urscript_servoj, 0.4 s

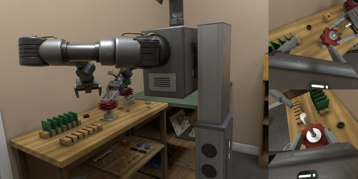R joints 88 36 -106 110 -24 -1 -99, 520 -38 135, 15 75 -64, 98 -20 0, 74. L joints 95 41 -100 127 -45 -28 -59, 530 106 187, 50 -50 -71, -70 -71 0, 110. Torso joints 719. Base. Camera -313 910 418, 55 -82 -19, -84 -55 -6
servoj([1.5418, 0.6321, -1.8585, 1.9286, -0.4252, -0.0119, -1.7276]) # right
rq_move(84) # right
servoj([1.6667, 0.7105, -1.7492, 2.2176, -0.7854, -0.4927, -1.0236]) # left
rq_move(0) # left
set_torso([0.719])
set_base([0.000, 0.000, 0.0000])

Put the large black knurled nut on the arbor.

servoj([1.6384, 0.6813, -1.8161, 1.9841, -0.4952, 0.0408, -1.6486]) # right
rq_move(117) # right
servoj([1.6669, 0.7108, -1.7493, 2.2189, -0.7857, -0.4936, -1.0229]) # left
set_base([0.000, 0.000, 0.0003])
